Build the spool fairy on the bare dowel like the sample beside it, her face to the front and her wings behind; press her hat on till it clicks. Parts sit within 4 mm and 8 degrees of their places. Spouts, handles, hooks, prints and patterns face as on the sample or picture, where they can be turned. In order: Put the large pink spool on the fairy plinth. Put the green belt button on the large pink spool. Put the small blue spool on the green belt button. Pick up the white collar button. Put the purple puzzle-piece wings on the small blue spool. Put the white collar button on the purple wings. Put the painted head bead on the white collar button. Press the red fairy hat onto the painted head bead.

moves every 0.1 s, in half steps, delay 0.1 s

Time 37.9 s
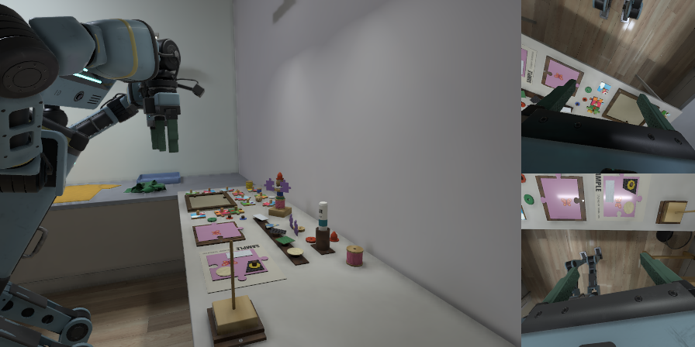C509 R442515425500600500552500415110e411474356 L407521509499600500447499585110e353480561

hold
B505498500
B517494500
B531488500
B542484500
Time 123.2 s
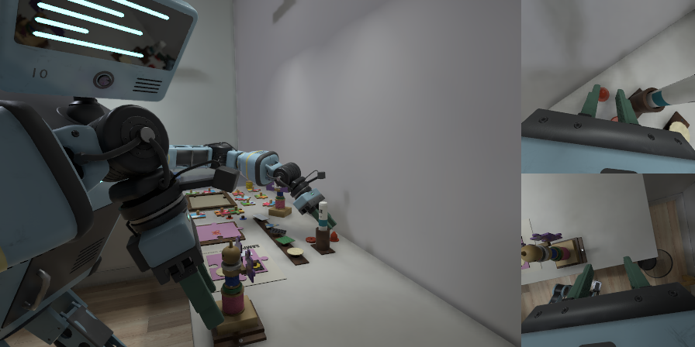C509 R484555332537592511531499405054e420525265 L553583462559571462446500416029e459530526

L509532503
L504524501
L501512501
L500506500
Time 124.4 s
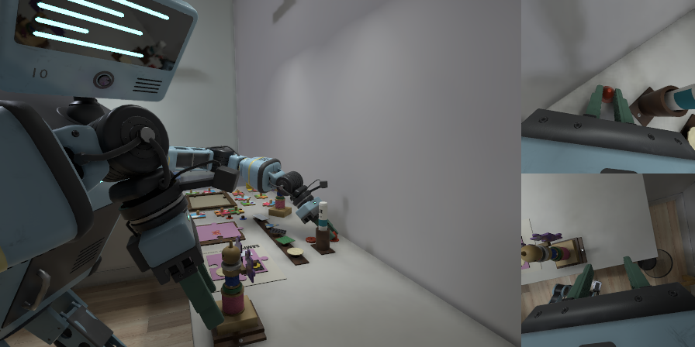C509 R484555332537592511531499405054e420525265 L555588463559571462446500416020e460533525

hold
hold
L500486500
L500470500
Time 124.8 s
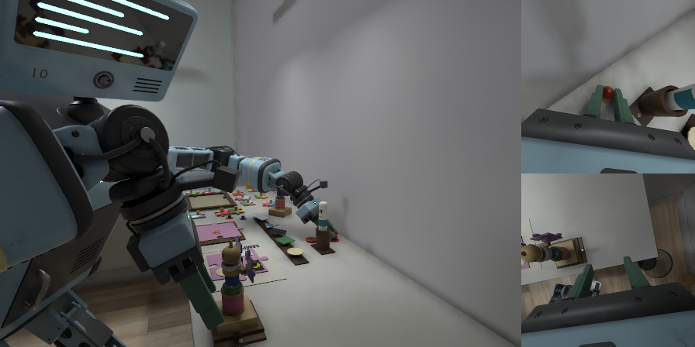C509 R484555332537592511531499405054e420525265 L555587463559571462446500416020e460532525

L500444500e496474507
L500420500e496466507
L499404499e497462506
L494396494e500460503
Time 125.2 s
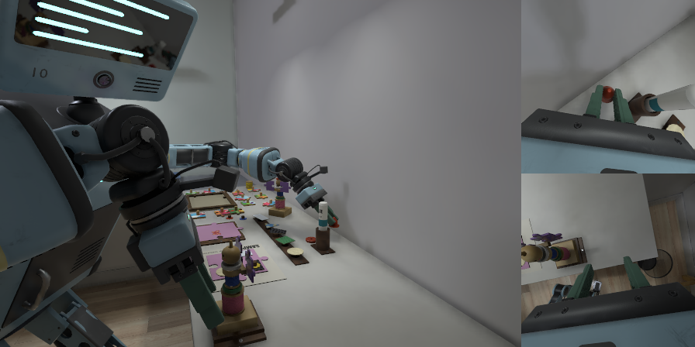C509 R484555332537592511531499405054e420525265 L555571462559571462446500416020e459526527

L487398485
L478400473
L466412458500506500500
L453426445500512500500
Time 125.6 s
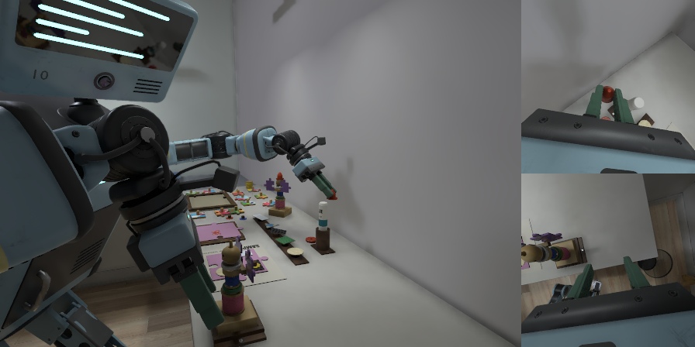C509 R484555332537592511531499405054e420525265 L550550456559571461445500417020e459518527

L443446433500518500500
L435464423500522500500e506482491
L431482419500524500500e507484490
L428494419500524500500e511488486
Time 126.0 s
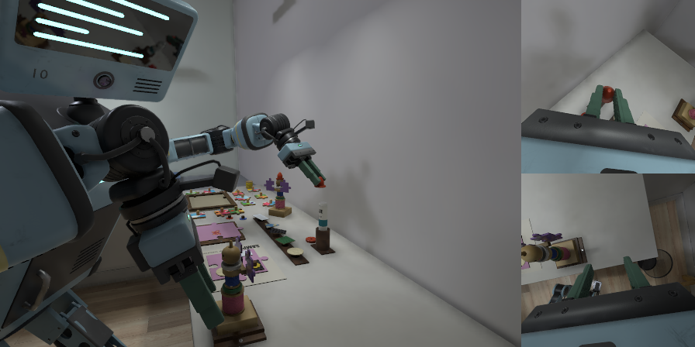C509 R484555332537592511531499405054e420525265 L536541440552571453433500426020e460514525

L428504416499522501500
L430506417499520501500
L428508419500520500500
L427506417500520500500
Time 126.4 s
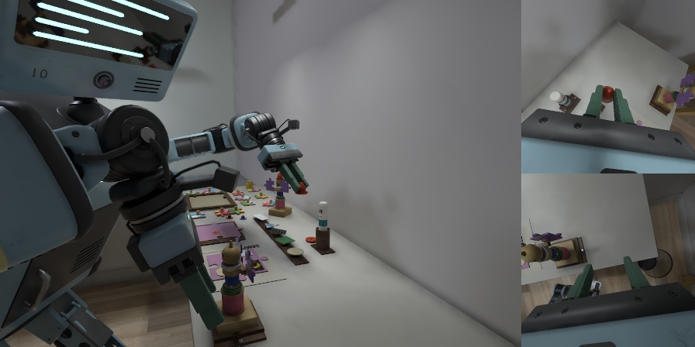C509 R484555332537592511531499405054e420525265 L521542422544571445422500438020e464514520

L427506417500518500500e525488466
L427506417500518500500e529488456
L428506419500518500500e531492452
L428506419499518501500e530490446
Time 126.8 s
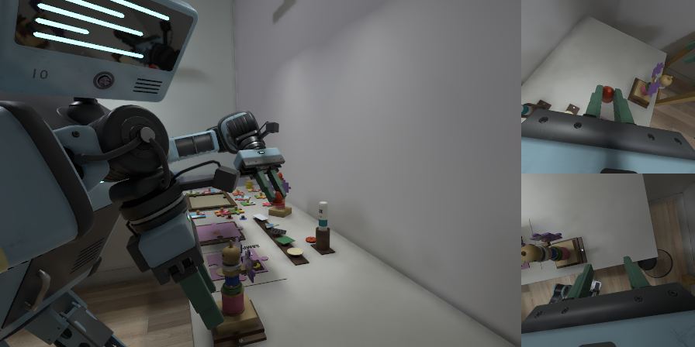C509 R484555332537592511531499405054e420525265 L505543403536571440414500449020e471511511

L428504419499518501500e530490440
L430502420500520500500e530494437
L433502423500520500500e528494437
L440502433500520500500e522494440
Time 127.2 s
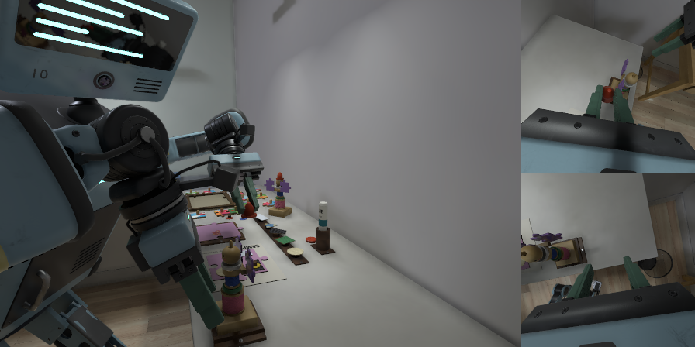C509 R484555332537592511531499405054e420525265 L490544385527571435408500462020e477509497

L456502451500516500500e515498456
L473500471e508496472
L487500487499504501500
hold
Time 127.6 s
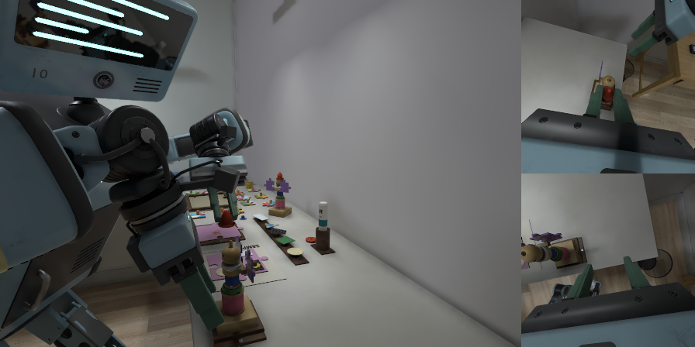C509 R484555332537592511531499405054e420525265 L483544378521571433405500469020e480509490

hold
hold
hold
hold
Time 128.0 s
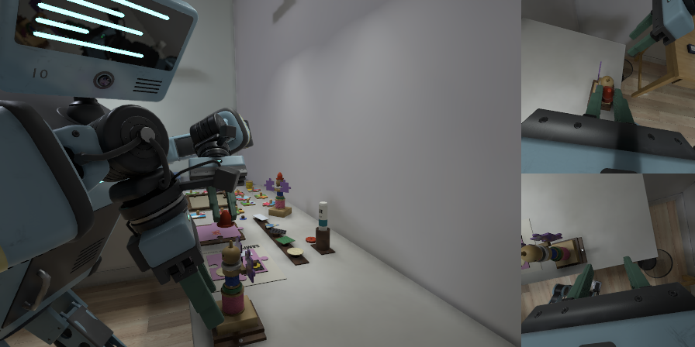C509 R484555332537592511531499405054e420525265 L483544378521571433405499470020e480509491

hold
L504502490
L510504476
L514506460
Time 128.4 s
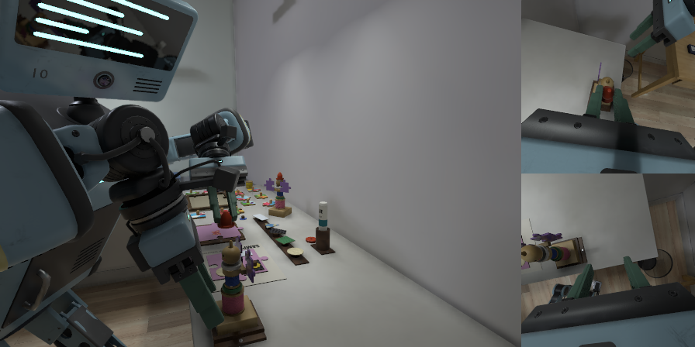C509 R484555332537592511531499405054e420525265 L484544375521571433405499470020e480509488

L515508453
L511512466
L505514483
L503516494499500499500
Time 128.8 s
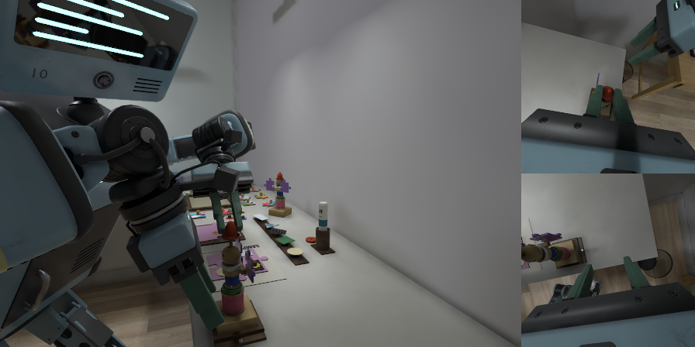C509 R484555332537592511531499405054e420525265 L487547368521571433405500470020e482511481

L501518499
L501522499
L501526496e501506496
L501526493e501504493
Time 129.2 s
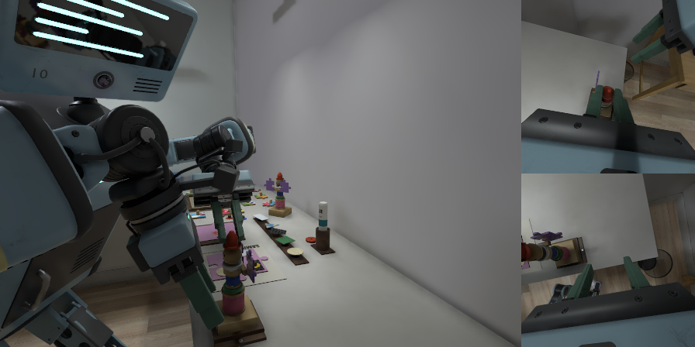C509 R484555332537592511531499405054e420525265 L487550368521570432405500470020e483513481

L503532494e503514491
hold
L503534494
hold
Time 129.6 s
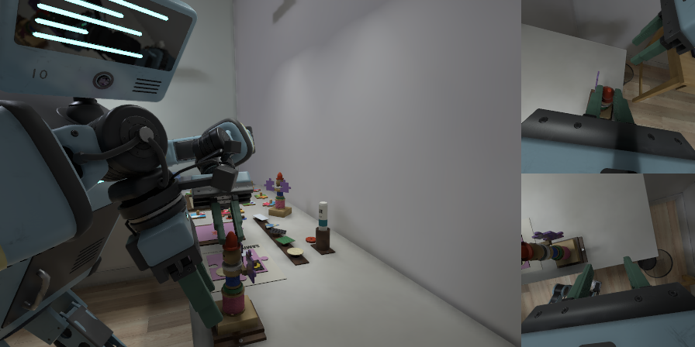C509 R483555333537592511531499405054e420525265 L487550368522569431405500470020e483513481

hold
hold
L504526496504500501500
L503520497501500501500
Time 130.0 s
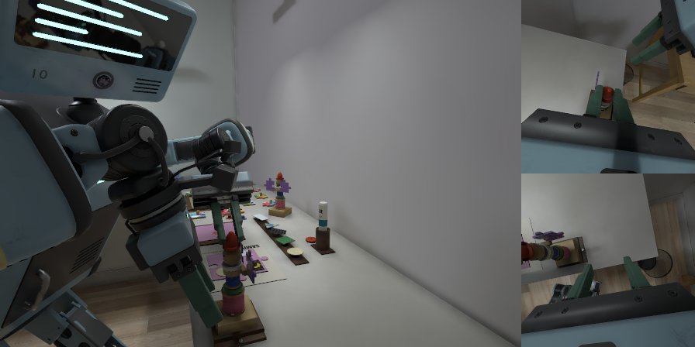C509 R483555332537592511531499405054e420525265 L487550368522569431405501470020e483514482

L503510500
L501502501501500501500
L501496501
L501492501
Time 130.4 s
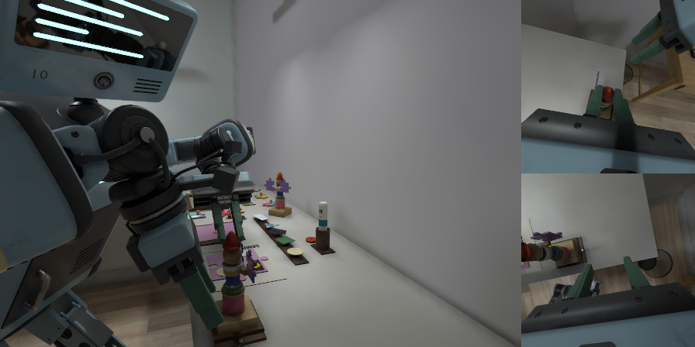C509 R484555332537592511531499405054e420525265 L487550368522569431405500470020e483514482

L500490500
hold
hold
hold
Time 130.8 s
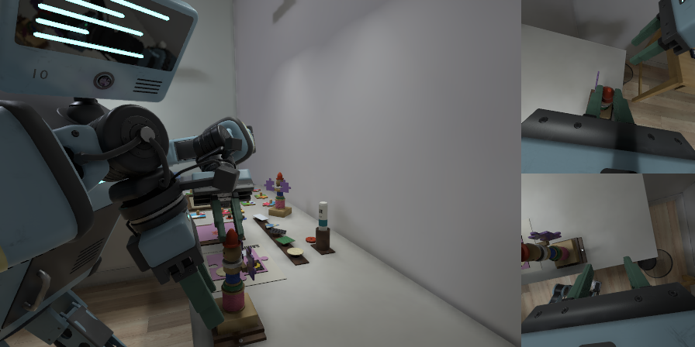C509 R484555332537592511531499405054e420525265 L487549368522569431405500470020e482513482

hold
L500502500
L500506500
hold
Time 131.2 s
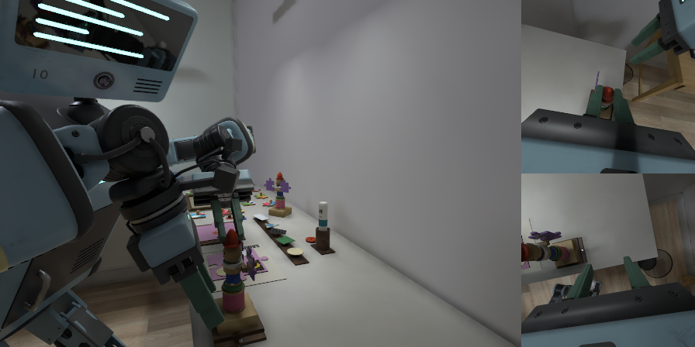C509 R484555332537592511531499405054e420525265 L487550368522569431405500470020e483514482

L500502500500500500516
hold
hold
hold
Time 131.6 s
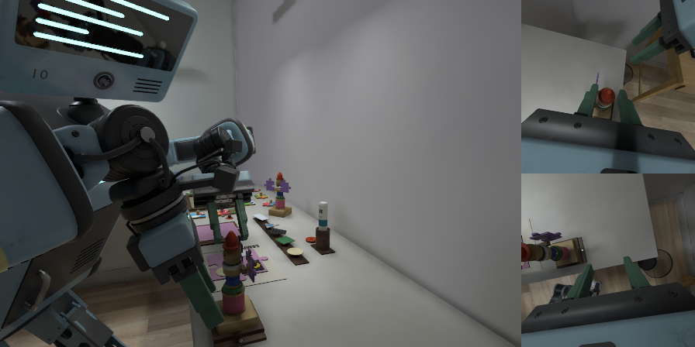C509 R484555332537592511531499405054e420525265 L487550368522569431405500470036e483514482

L500498500
L499486501
L499470501
L501444504
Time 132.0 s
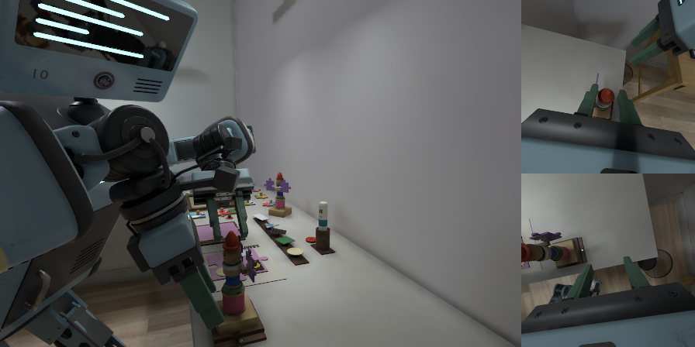C509 R484555332537592511531499405054e420525265 L487547368522569431405500470036e482512482

L503424511e489450509
L506422540e482452536
L508432566
L511450580500500500500
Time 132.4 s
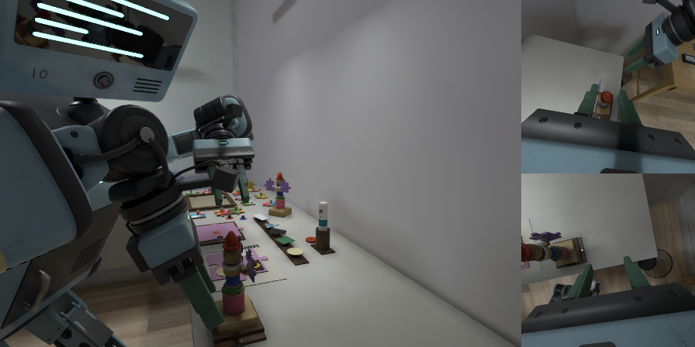C509 R484555332537592511531499405054e420525265 L488531376522569431405500470036e479504490

L512466582
L508480561
L505488535
L503496514
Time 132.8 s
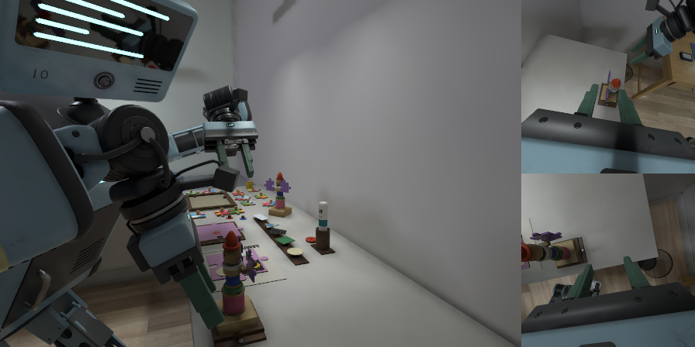C509 R484555332537592511531499405054e420525265 L489525390522569431405500470036e474504502

L501500504
hold
hold
hold
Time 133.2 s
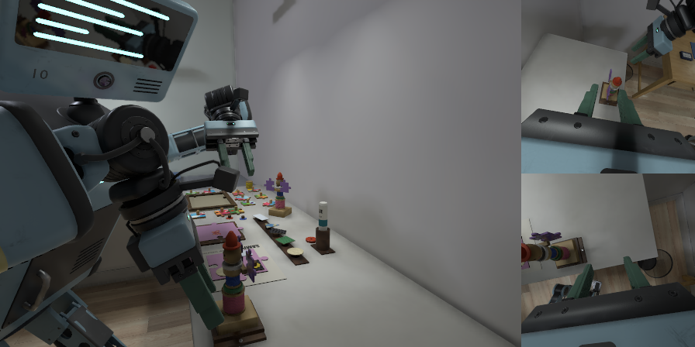C509 R484555332537592511531499405054e420525265 L489525390522569431405500470036e474504503

hold
hold
hold
hold
